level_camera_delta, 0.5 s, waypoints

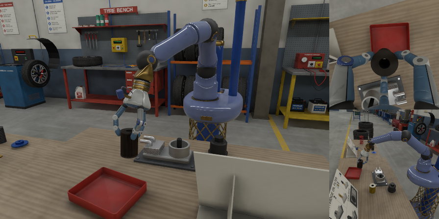R -117 283 627, -23 90 -38, -49 23 84, 52, tips 0 -33 145, 29 17 145, -30 17 146. Camera 475, 0 30 95, 100 1 0

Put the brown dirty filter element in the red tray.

R456566461507502495485t500525489i468479482m534480481
